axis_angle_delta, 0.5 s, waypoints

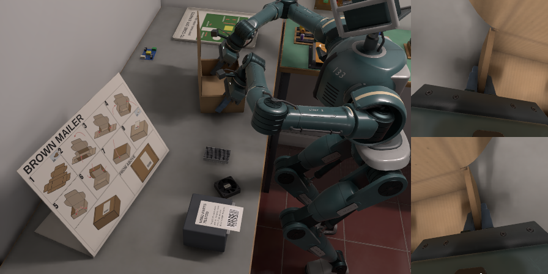R 505 -245 25, 53 3 -85, 7 -100 1, 9. L 482 -15 25, 52 4 -86, 9 -100 0, 9. Base. Camera 506 1119 946, 1 -73 -69, -100 -3 1

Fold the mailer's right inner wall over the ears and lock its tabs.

right position: 2.5 2.6 -0.1; rotation: -0.19 -0.60 0.78 2.5; gripper: 0.7
left position: 1.6 2.8 -1.5; rotation: 0.26 -0.48 0.84 2.9; gripper: 0.6
base: 0.0 0.0 0.0
